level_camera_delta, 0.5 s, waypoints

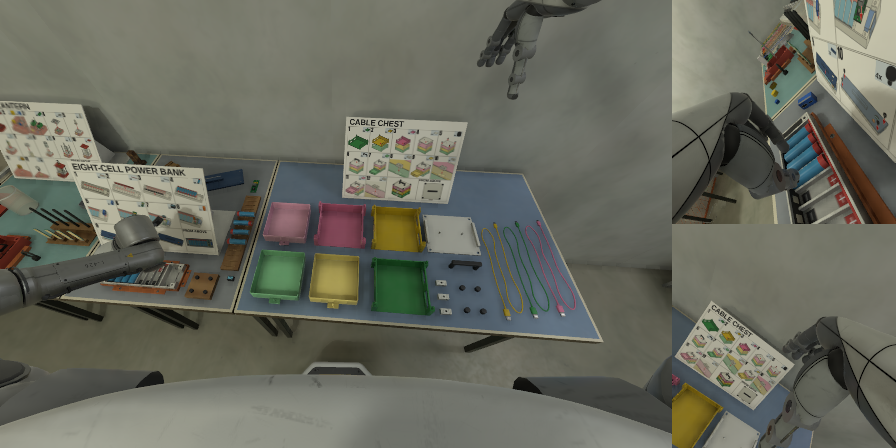R 301 231 498, 0 100 0, 1 0 100, 104, tips 9 -10 133, 25 112 135, 7 113 135, -11 113 131. L -651 728 335, -18 97 -18, 98 18 -6, 13, tips 15 -32 134, 17 -73 135, 7 -48 70, -11 -46 62. Base. Camera 788, 0 82 57, 100 0 0

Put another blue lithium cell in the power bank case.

R501500500t500500500 L529323521499515498501t500502500i499502500m499501510r500502509 B500500500
